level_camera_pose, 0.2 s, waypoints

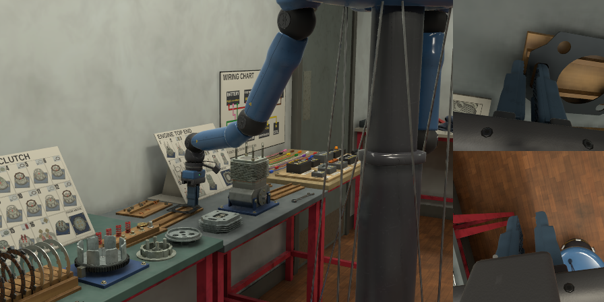R 731 284 2144, 16 86 49, 80 18 -57, 17. L -125 543 2078, -4 100 -8, -44 -9 -90, 13. Base. Camera 1349, 0 17 99, 100 0 0
R683571786516586549580518443017 L469636770496600492456491410013 B500500500

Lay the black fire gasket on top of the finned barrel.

L469636770496600492455492411000
